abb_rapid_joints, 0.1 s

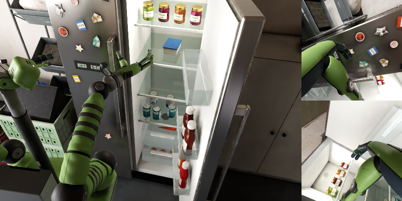R joints 12 -57 21 127 105 -33 -22, 329 -345 1623, 99 8 10, 7 -100 3, 118, tips 15 -28 141, 23 110 144, 6 110 144. L joints -20 -38 10 138 -39 4 132, 385 97 1511, 46 -88 10, -87 -43 25, 118, tips 15 27 141, 23 -110 144, 6 -110 144. Torso joints 542. Camera -575 -543 2161, 74 10 -66, 14 -99 1
T_ROB_R: MoveAbsJ [12.5,-56.9,20.7,127.3,105.3,-32.8,-22.5], vmax, fine, tool0;
T_ROB_R: g_MoveTo 118.1;
T_ROB_R: Set_thumb [15.1,-27.7,140.8];
T_ROB_R: Set_index [23.2,110.2,143.8];
T_ROB_R: Set_middle [6.2,110.4,143.8];
T_ROB_L: MoveAbsJ [-20.3,-38.3,9.6,137.8,-38.8,4.0,132.4], vmax, fine, tool0;
T_ROB_L: g_MoveTo 118.1;
T_ROB_L: Set_thumb [15.1,27.5,140.9];
T_ROB_L: Set_index [23.2,-110.2,143.8];
T_ROB_L: Set_middle [6.1,-110.3,143.7];
Set_torso [541.5];

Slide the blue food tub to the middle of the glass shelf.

T_ROB_R: MoveAbsJ [12.7,-56.6,20.6,127.5,104.9,-32.4,-22.2], vmax, fine, tool0;
T_ROB_L: MoveAbsJ [-20.1,-38.3,9.7,137.9,-38.8,3.8,132.4], vmax, fine, tool0;
